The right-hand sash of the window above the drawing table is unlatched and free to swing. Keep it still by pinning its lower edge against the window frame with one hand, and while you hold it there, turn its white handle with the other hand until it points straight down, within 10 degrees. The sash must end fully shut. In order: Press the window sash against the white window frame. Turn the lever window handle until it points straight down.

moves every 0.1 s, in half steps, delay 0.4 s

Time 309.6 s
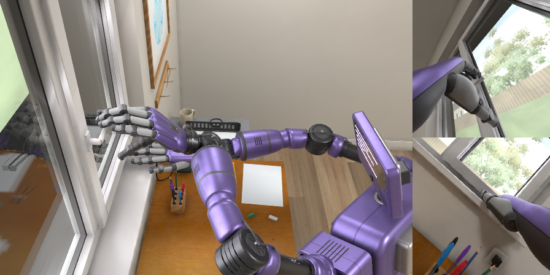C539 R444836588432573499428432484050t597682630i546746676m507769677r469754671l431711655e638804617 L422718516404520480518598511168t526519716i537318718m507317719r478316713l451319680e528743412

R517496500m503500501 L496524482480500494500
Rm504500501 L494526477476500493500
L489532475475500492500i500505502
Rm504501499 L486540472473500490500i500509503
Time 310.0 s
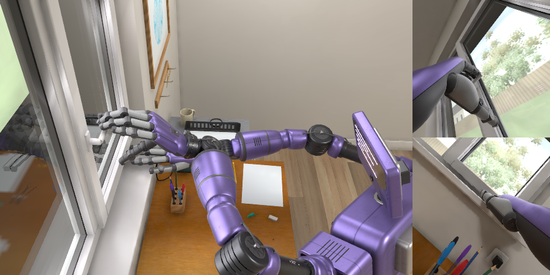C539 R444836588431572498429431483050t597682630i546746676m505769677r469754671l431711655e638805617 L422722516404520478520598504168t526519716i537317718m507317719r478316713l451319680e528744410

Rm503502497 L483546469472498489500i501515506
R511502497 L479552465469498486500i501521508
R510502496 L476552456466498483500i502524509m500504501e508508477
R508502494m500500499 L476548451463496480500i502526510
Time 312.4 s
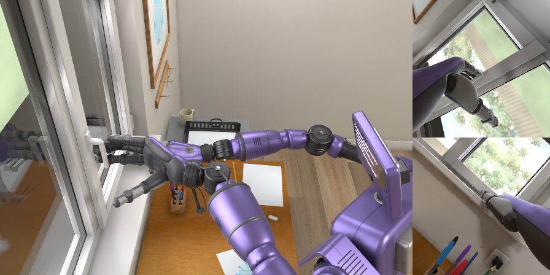C539 R443836588430571498430431482050t597682630i546746676m509770677r469754671l431711655e638805616 L425728476408501460540508409168t526519716i537318718m507317719r478316713l451319680e564744366

L497492463492494497500
R516498499m499496504 L497494463492494497500
Rm498496504 L497496466
Rm498497504
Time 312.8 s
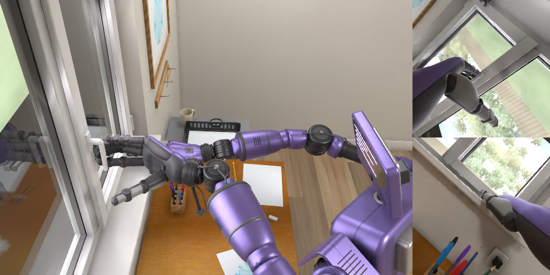C539 R443836588430572498430431482050t597682630i546746676m510770676r469754671l431711655e638805616 L425726475408498460540497408168t526519716i536318718m507317719r478316713l451319680e565745366

Rm498496506 L497498469499494499500i501532508
Li501533508
Rm498496505
Rm499497503 L498496473i501534508
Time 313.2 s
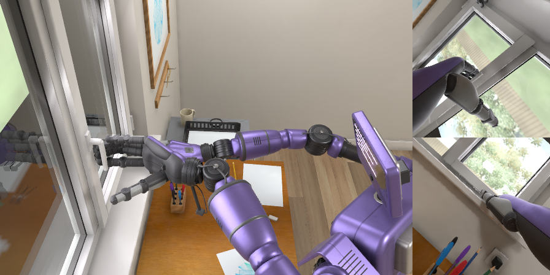C539 R443836588430572498430431482050t597682630i546746676m509769677r469754671l431711655e638805616 L425725474408498461540494408168t526519716i536315717m507317719r478316713l451319680e566743366

L498498482i501534508e476484533
Rm499497503 L499498493i501534508e459492536
Rm499496504 L500498503i500533508e456492541
R517500503 L504498513e468478547
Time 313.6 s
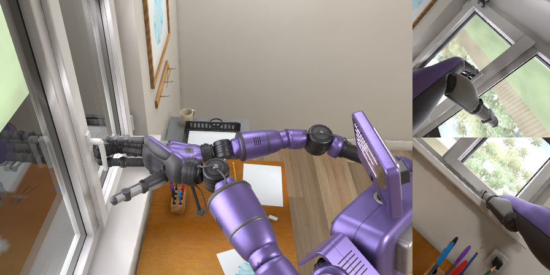C539 R443836588430571498430431482050t597682630i546746676m508769678r469754671l431711655e638805616 L425725474408498461539495408168t526519716i537315717m507317719r478316713l451319680e566744366

R523500503e496516496 L510498521i500524505
R534500503e504514513 L523496525i500517503
R551498503e514510534 L545494528i500508502e492468542
R566488501m500501499 L567486527i500499500e479488530
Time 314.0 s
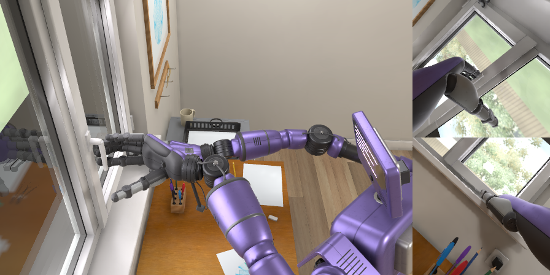C539 R443836588430571498430431482050t597682630i546746676m507769678r469754671l431711655e638805616 L425725477409499459541494409168t526519716i537327721m507317719r478316713l451319680e561745368

R586486498m501503497 L586478524i500492499e486488526
R595490495511498497500 L592476521i500479495e504476527
R598490495e553482572 L595472515i500479495e494482525
R588492494m500501499e548466556 L589470509i500482495e493482527
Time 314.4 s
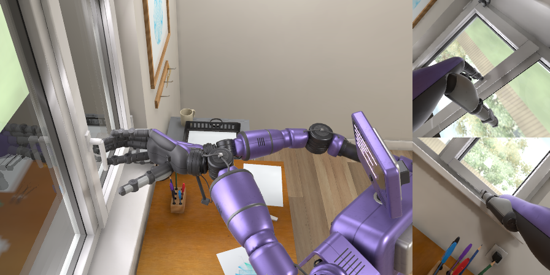C539 R449835588433574498426434489048t597682630i546746676m507765682r469754671l431711655e640807621 L431725483409498458542493410162t526519716i537345725m507317719r478316713l451319680e561740373

R568494491507494493500e537462537 L569478501i500488496e503474528
R545502491 L545486500
R523508491 L521492498
Li500494498
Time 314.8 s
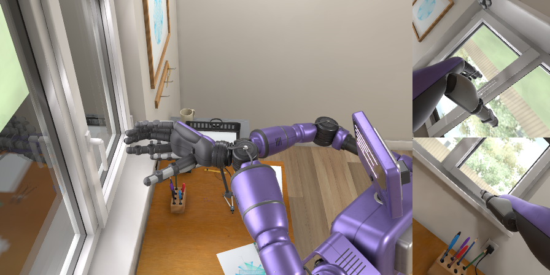C539 R469830588432573501427432490049t597682630i546746676m508768679r469754671l431711655e652811641 L450720488409497459541493409168t526519716i537326721m507317719r478316713l451319680e562740372

hold
hold
hold
hold
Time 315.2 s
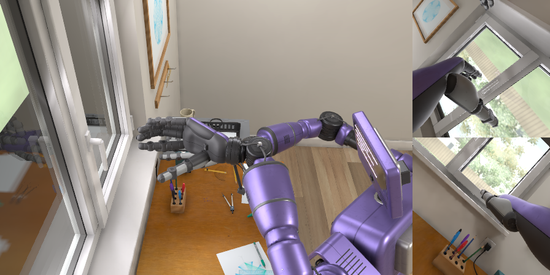C539 R477829587433574502427433486050t597682630i546746676m508769678r469754671l431711655e658808648 L459718488409498459541493409168t526519716i537324720m507317719r478316713l451319680e565739371

hold
hold
hold
hold
